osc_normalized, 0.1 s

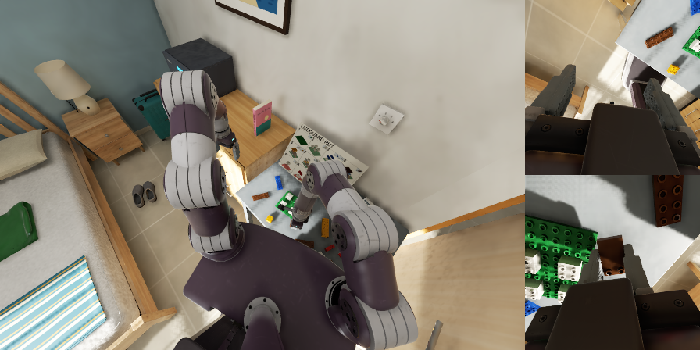R 319 -3 43, -1 -1 -100, -98 -21 1, 31. L 390 395 325, 0 0 -100, 0 -100 0, 94. Base. Camera 5 32 940, 48 23 -85, 43 -90 0

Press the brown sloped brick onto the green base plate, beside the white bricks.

[0.083, -0.025, 0.001, 0.000, -0.003, -0.178, 0.56, 0.000, 0.000, 0.000, 0.000, 0.000, 0.000, -1.00, 0.000, 0.000, 0.000]
